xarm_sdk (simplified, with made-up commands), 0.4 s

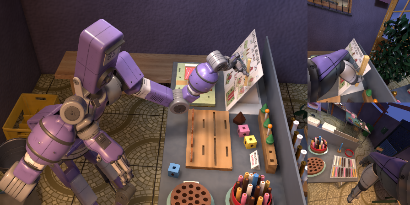R 417 -269 1284, 0 0 -100, 100 0 0, 96, tips 15 -12 123, 21 106 124, 4 106 125, -13 107 122. L 479 600 1109, 63 33 -70, 48 -88 1, 2, tips 15 -33 125, 16 -55 126, 7 -44 67, -10 -41 59. Base. Camera 939 -771 2171, -44 60 -66, 82 57 -3
right.set_servo_cartesian([417.1, -269.4, 1284.1, -180.0, -0.1, 89.9])
right.set_gripper_position(850)
right.move_thumb(15.0, -12.0, 123.1)
right.move_index(21.1, 105.6, 124.2)
right.move_middle(4.0, 106.3, 125.3)
right.move_ring(-12.5, 106.7, 121.6)
left.set_servo_cartesian([478.9, 599.9, 1109.0, 179.3, -45.2, 28.9])
left.set_gripper_position(21)
left.move_thumb(14.6, -32.6, 124.6)
left.move_index(16.1, -55.4, 125.9)
left.move_middle(6.6, -44.4, 67.1)
left.move_ring(-9.8, -41.3, 59.3)
base.move(0.0, 0.0, 0.0)

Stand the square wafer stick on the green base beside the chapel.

right.set_servo_cartesian([416.9, -269.3, 1284.5, -180.0, 0.0, 89.9])
left.set_servo_cartesian([413.1, 649.9, 1109.8, 179.4, -45.1, 29.0])
left.set_gripper_position(0)
left.move_thumb(16.6, -39.6, 122.6)
left.move_index(17.0, -48.9, 123.9)
left.move_middle(6.6, -44.4, 67.0)
